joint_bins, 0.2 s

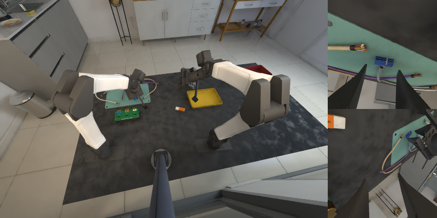R joints 10 -6 116 35 56 15, 364 -139 146, 37 64 -68, -23 77 60, 52. L joints 31 14 113 29 121 49, 423 152 32, 56 26 -78, -42 91 0, 52. Camera -90 -6 633, 55 -5 -83, -8 -100 0

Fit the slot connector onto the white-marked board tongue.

128 128 128 128 128 128 177 128 129 130 125 127 126 175
